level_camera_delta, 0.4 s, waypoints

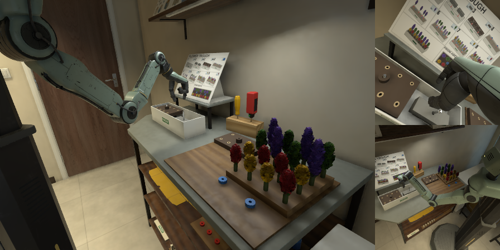R -67 263 1163, 1 100 1, 84 -1 54, 27, tips 20 24 149, 20 88 150, 8 52 89, -13 48 79. Base. Camera 446, -3 35 93, 100 8 0

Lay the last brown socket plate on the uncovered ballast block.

R590533390499501500499t500499500i500500500m500500500r500500500 B500500500
